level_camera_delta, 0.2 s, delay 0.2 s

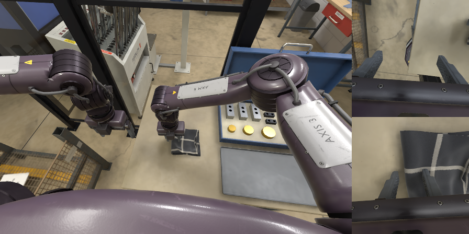R -10 629 303, 9 100 -1, 99 -9 -6, 42. L -215 481 252, 0 100 0, 100 0 -5, 100. Base. Head 7 56. Camera 648, 0 83 56, 100 0 0

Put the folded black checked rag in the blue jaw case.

R500501500501500500495 L500500500 B500500500
